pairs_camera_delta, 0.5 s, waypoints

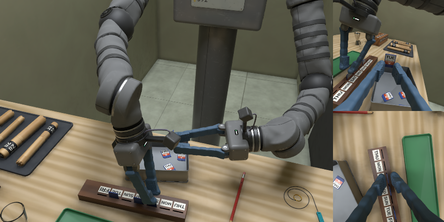R -36 191 647, 21 88 43, -28 47 -84, 12. L 31 79 704, -99 6 12, 5 -61 79, 18. Camera 613, 0 -79 -61

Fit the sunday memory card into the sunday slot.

R: position x=+0 y=+19 z=+15 | L: position x=+0 y=+0 z=+0 grip=-3
